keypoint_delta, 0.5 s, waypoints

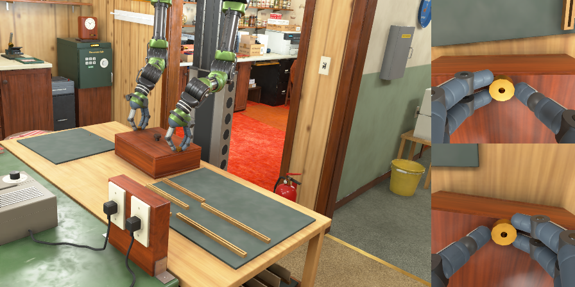R -290 563 1720, 0 100 1, 56 -1 83, 21, tips 0 -21 145, 12 17 147, -12 16 147. L -98 562 1507, 0 100 1, -81 1 -58, 21, tips 0 20 146, 12 -18 146, -12 -18 147. Base. Camera 675, 3 34 94, 100 -9 0

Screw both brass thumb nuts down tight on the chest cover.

R499499500516501512485501485t500509497i500493497m500493497 L500499501518500503481501490t500490497i500506499m500507498 B500500500
